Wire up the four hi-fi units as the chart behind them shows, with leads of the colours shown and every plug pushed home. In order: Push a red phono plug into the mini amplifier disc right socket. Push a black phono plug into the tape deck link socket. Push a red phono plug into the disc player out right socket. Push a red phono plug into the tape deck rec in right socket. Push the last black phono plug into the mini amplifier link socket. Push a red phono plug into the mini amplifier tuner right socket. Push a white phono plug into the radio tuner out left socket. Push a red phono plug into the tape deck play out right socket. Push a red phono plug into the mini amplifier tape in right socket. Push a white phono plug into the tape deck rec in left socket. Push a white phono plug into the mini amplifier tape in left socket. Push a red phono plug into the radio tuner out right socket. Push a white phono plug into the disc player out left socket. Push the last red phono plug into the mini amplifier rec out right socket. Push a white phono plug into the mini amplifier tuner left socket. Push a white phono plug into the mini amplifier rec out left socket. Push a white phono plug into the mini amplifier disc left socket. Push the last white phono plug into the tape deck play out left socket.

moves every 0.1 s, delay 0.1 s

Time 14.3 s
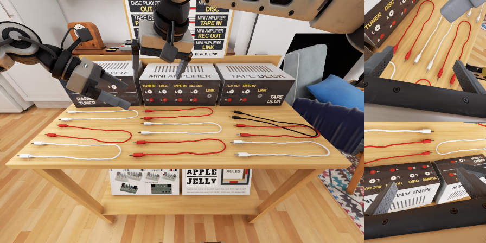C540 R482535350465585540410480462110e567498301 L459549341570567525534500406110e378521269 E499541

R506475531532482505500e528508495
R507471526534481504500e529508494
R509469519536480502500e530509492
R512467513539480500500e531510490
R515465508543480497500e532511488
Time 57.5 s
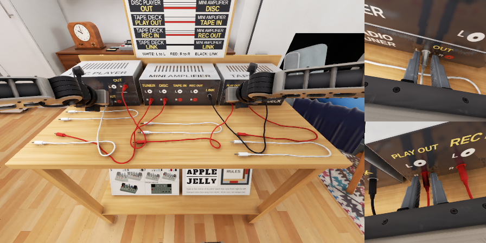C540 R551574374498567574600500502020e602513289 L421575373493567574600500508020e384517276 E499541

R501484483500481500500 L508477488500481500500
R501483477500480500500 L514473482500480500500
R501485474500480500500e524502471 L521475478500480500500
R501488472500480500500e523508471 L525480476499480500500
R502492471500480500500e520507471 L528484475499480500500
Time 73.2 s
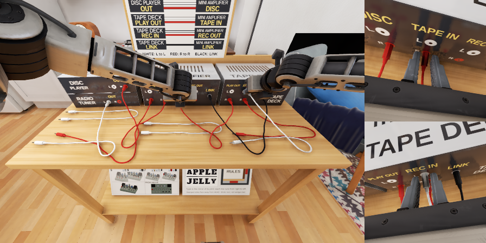C540 R567564375500567574600500500021e612513279 L497574375499569572600501501020e441505304 E499541

R482483489500482500500 L485479487500484500500e503483494
R469482485500481500500 L475477482500484500500e494478491
R459486484500481500500 L463478479501484500500
R456492484500482501500 L456482477500483500500
R454496485500482500500e492494508 L452487476500483500500
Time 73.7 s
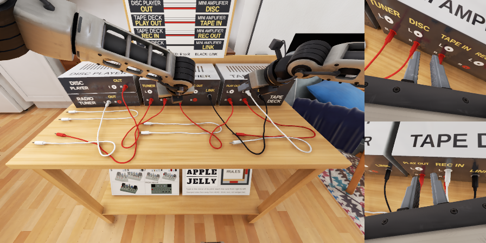C540 R555557369476567570595500532021e614511275 L487564367480569570596500528020e439496300 E499541

R454498485500481500500e490493510 L451490475500483501500
R453500485500481500500 L450493476500483501500
R453502486500482500500 L449495476500483500500
R453503487499482500500 L448498476500483500500
R454504487499481500500 L448500476500483501500e468501488
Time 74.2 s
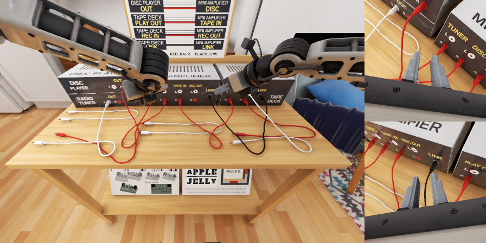C540 R529556361454567558578500562021e608509282 L460558355459568561583500556020e424490293 E499541

R454506487500481501500 L449502476499484501500e467506489
R454507487500482501500 L449503477499484500500e468507487
R454509487500482500500 L449505477500483501500e466513487
R454511487500481500500 L450508477500483501500e467516487
R455512488500481500500 L450511478500483501500e470513485
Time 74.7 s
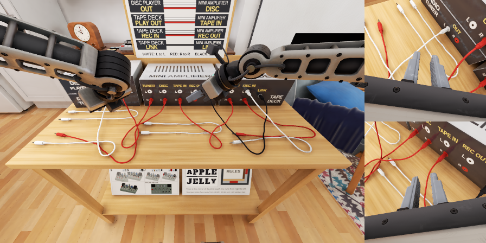C540 R504559354437568538552500585021e598512293 L432559342442568546562500578020e406493287 E499541

R457514488500482500500 L452514478500483501500e474511485
R459518489500482501500 L457518480500484501500e480512488
R463521490501482501500 L464521483500484501500e482518493
R474522493501484500500 L476522489500486500500e489522501
R485519496500488500500 L487520494500489500500e497517506
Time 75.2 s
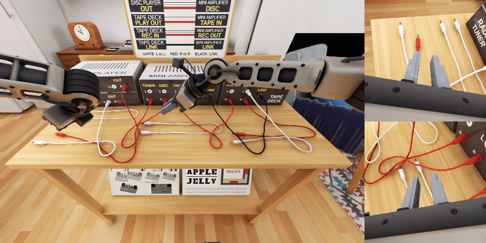C540 R481568348427567514520500598021e582523303 L408568331431567526536500593020e392501280 E499541

R495512498 L495512498e501509505
R499504499500498500500
L500499500500500500500
hold
R500502500 L499500500
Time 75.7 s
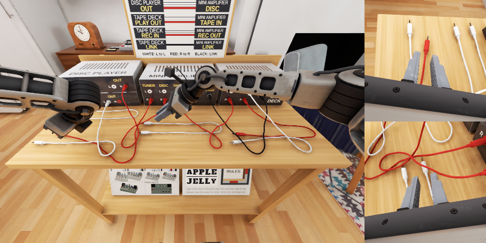C540 R477573346426567506508500600021e578529305 L405573330428567519526500597020e391505281 E499541

R499509500 L493501502
R498517500500499500500 L485503505500499500500
R498517500500498500500 L481505506e491509494
R498511500 L482507505500499500500e489514494
R489506500500499500500 L486511504500499500500e492514497
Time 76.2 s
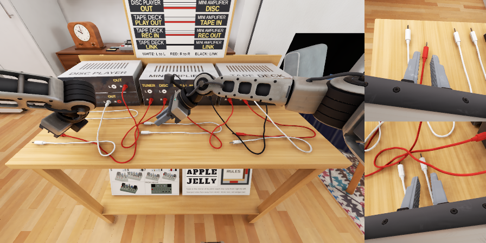C540 R476579346426567505507500600021e577532305 L399574331428567518525501597020e389507279 E499541

R479504501 L490514503e496514500
R476503501 L495514502e497514501
R481502501 L499511500500499500500e499510502
R489502500 L500506500e500506502
Le499503500
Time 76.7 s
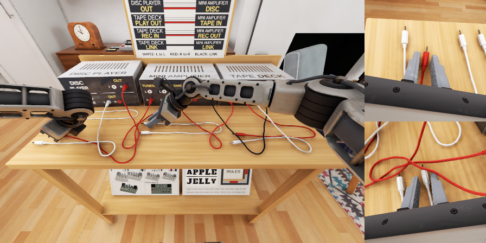C540 R467581347426567504506500600020e569534307 L395581333428567517523501597020e386514279 E499541

hold
hold
R499502500500500500479 L500502500500500500480
hold
hold
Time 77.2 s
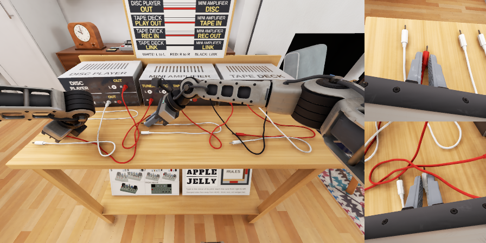C540 R466581347426567505506500600010e568534308 L395581333427566517523500597011e386515279 E499541

hold
hold
hold
R508499500 L500491500499506500500
R517497499 L501480501499512500500
R527494499 L504471503500513499500
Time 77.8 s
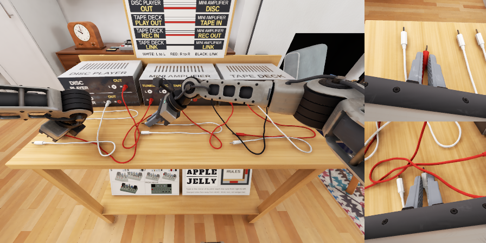C540 R469581347426567504506500600010e569534307 L395578333428567521529501596011e385514278 E499541

R530491499500501500500 L506471504500513500500
R521486500500508500500 L507472506500513500500e495488486
R508481501500515500500 L509473508500513500500
R502478501500518500500 L512474510500513500500
R502478503500519500500 L515477513500514500500
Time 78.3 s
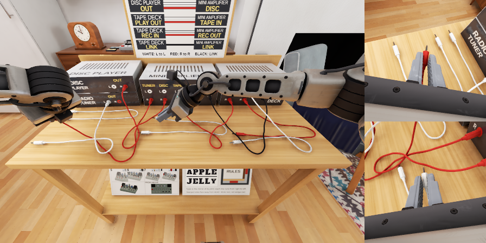C540 R478573347428567516521500598010e580527304 L399563336436567538552500586011e381509270 E499541

R503478504499519500500e497454493 L517480514500514500500
R503479504499519500500 L519483516500513500500
R505479505500519500500 L521486518501513500500
R507480506500519500500 L523491519501514500500
R509482508499519500500 L523496519500514500500
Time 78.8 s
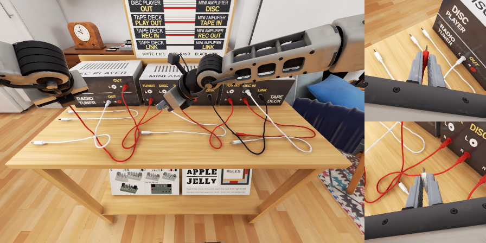C540 R481561349439567542556499583010e577501299 L411553346449567555574500568011e383505271 E499541

R510483511499519500500 L523499520500513500500
R512486513500519500500 L523503520500513500500
R513490514500519500500 L522507520500514500500e507498509
R515495515500519500500 L521511519501514499500
R515499516500520500500 L520514518501513499500
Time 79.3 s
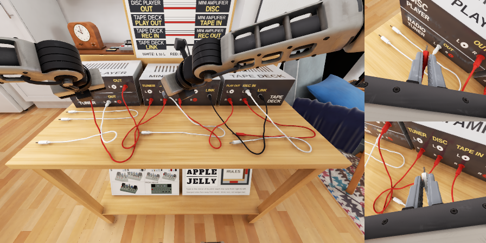C540 R487555355455567559579500561010e576496297 L422555355463567565587501549011e387504275 E499541

R515504516500519500500 L517518517500513500500
R514508516500519500500e487500504 L515520516500514500500
R513511516500519500500e484501505 L512523514500514500500
R510513514500519500500 L510525512500513500500
R508516513500519500500 L508527510500513500500
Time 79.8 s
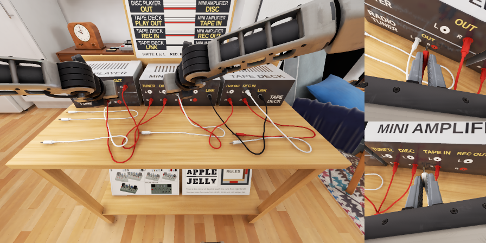C540 R495558364479567571596500529010e570496299 L430566364480567572597501526011e388508279 E499541

R507516512500518500500 L505526508501513499500
R504513510500516500500 L502519507501511499500
R502508507500512499500 L501510505500509500500
R500504504500506500500 L500503503500505500500
R500501501500502500500
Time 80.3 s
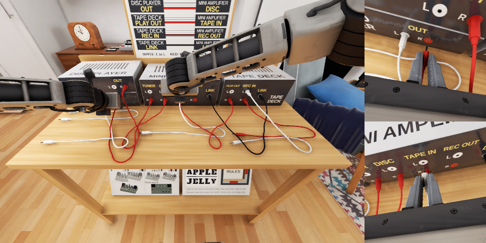C540 R497565369500568574600500501010e560500303 L432576368495566575600500506011e387514280 E499541

L500500500
hold
R500499500
R500499503 L500501504
R500499506 L501501507
R500500508 L501501509
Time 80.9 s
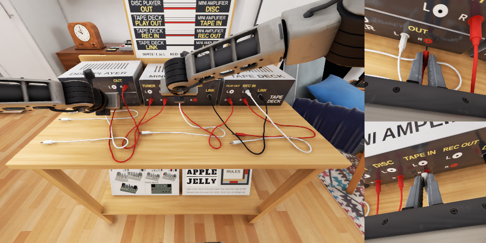C540 R497564370500567574600500500010e559501303 L432576369495566575600500506011e387515280 E499541

R500500509 L499500509
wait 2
R500499502 L500500502
hold
R500499503 L500500503
R500499506 L500500506
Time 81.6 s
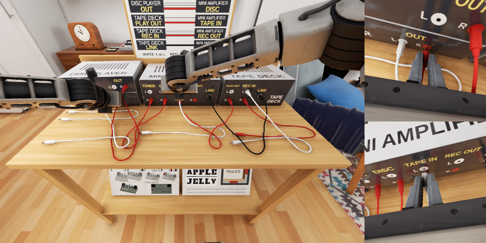C540 R497565373500568573600500500010e558502304 L432576371495566575600500506011e388515281 E499541

R500500510 L500500510
R500500511 L500500511
R500500511 L500500511
R500500511 L500500511
R500500510 L500500508
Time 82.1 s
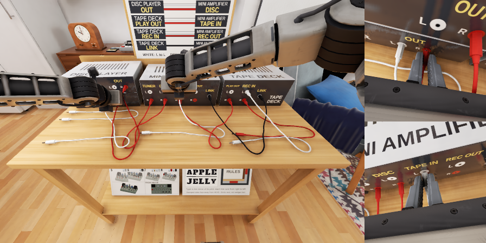C540 R497565375500569573600500500010e557503305 L432576374495567574600500506011e389515283 E499541

R500500505e499498499 L500500505
R500500502e500496498 L500500502
R500499501 L501500501
hold
hold
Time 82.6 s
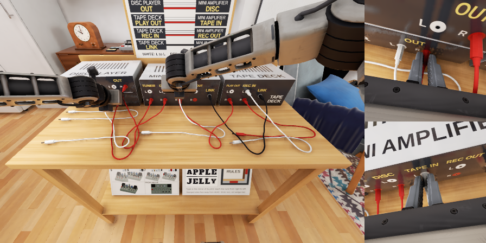C540 R497564375500568573600500500010e557502304 L432576374495567574600500506011e389515283 E499541

R500499501501500500510 L501500501500501500510
hold
R500499500 L500500500
R500499498500499500500 L499499498501499500500
R502494495500492500500 L498494496501494500500
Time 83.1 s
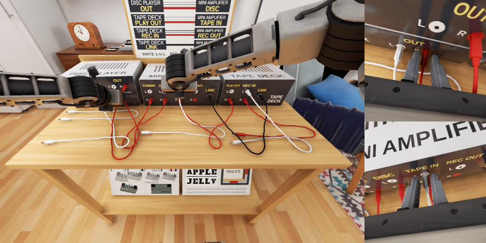C540 R497564375500567574600500500020e557502304 L432576374496567574600500506021e389515282 E499541

R505489492500485501500 L496488493500488500500
R514485486500482501500 L493485492500486500500
R521484480500482500500 L488487491500486500500e503491500
R527488478500482500500 L485489492500486500500
R530493478499482500500e550495477 L484491493499486500500
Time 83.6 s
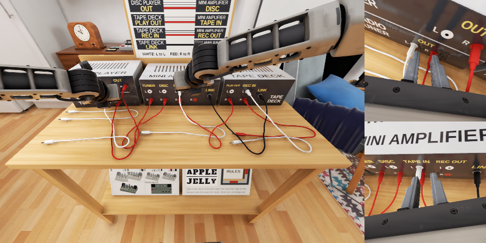C540 R504557368479567571596500528020e574497299 L428570370479566572596500527021e390512282 E499541

R532497478499482500500e548499475 L483493493499486500500
R532499478500481500500e545503473 L482493493500486500500
R532502479500481500500e544510472 L481495494500486500500
R532503479499482500500e543520472 L481497494500486501500
R532504479499482500500e540524471 L481498494500485501500
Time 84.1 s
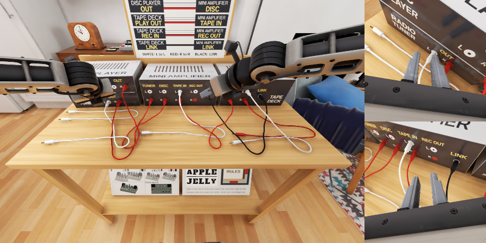C540 R521556356456567560581500559020e600498285 L418566366462567564586500551021e390510282 E499541

R532505480500481499500 L480498494500485500500
R532506480501481499500 L480499495500486500500
R532507480500481500500 L480501495499486500500
R532509481500481500500 L481502495499486500500
R531510481500481500500 L481502496500486500500
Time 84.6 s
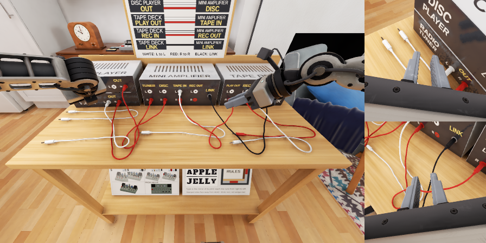C540 R539559344439567542556500583020e618513269 L407566363446567551569500573021e391510283 E499541

R531512481500481499500 L481503496500486500500
R531514481500481499500 L482505495500486500500
R529517482500481500500 L482507496500486500500
R527520484500482500500 L483509496500487500500
R520521488500484500500 L487513497500489500500
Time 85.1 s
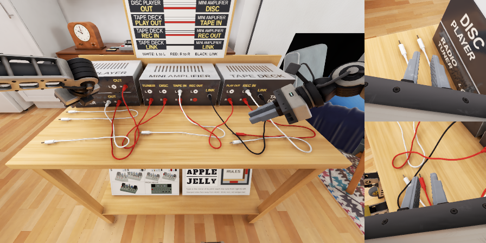C540 R555567334428567518525500597020e624523259 L397568361435567535547500588021e392512285 E499541

R511519493500488500500 L491515498500491500500
R504512497500493500500 L495510499500495501500
hold
L500500500500500500500
R500500500
R499500500 L499500501500501500513
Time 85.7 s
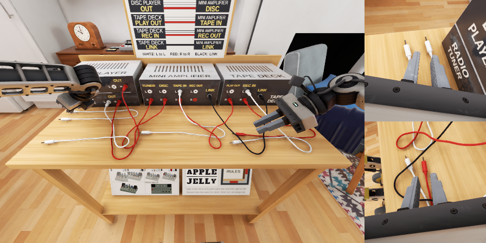C540 R560573331426567507510500599020e624525260 L394573360431567528538500593021e394515288 E499541

R495501500 L490501505500505500500e496498496
R490501501 L481504510500509500500
R488502501 L480510510500511500500
R488502501 L485516508500511500500
R488503501e497495506 L492515505500510500500
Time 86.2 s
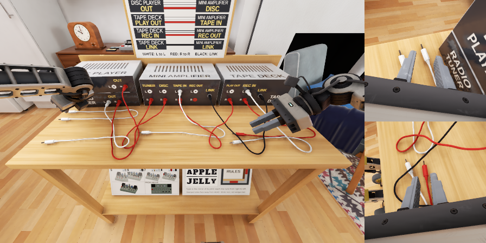C540 R556574332426567507510500599020e624525262 L388575364434567535548501588034e391515285 E499541

R488503501e497494506 L498511501500508500500
R489505501e497499506 L501506493e490509491
R491508500 L501502487
R493509500 L500501490
R495511500
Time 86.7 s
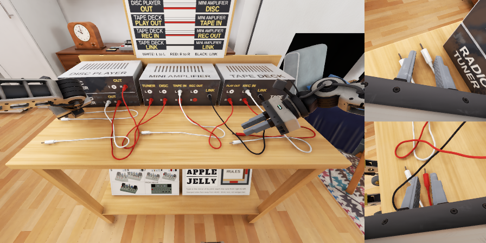C540 R550576332426567508510500599020e622525265 L386581362439567542557501582034e386519280 E499541

R497511501 L495502503
R499510500 L491504506
R500506500 L493503505
L495503502500500500500
hold
